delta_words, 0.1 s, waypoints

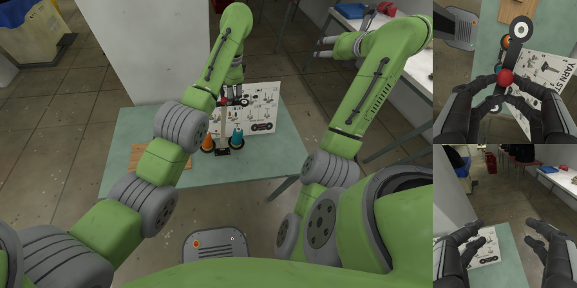R 392 307 572, 8 53 85, 100 0 -9, 71, tips 19 -43 146, 18 44 146, -18 44 147, -18 -44 147. L 48 451 493, 0 100 0, -36 -1 93, 23, tips 18 19 146, 18 -20 147, -18 -5 142, -18 7 142. Base. Camera 837, 0 85 53, 100 0 0

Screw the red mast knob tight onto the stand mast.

R left 1 tipaway 0 open 1t500500500i500500500m500500500r500500500 L left 2 down 2 near 16 cw 55 close 15t500486494i501522491m500507497r500493497 B500500500
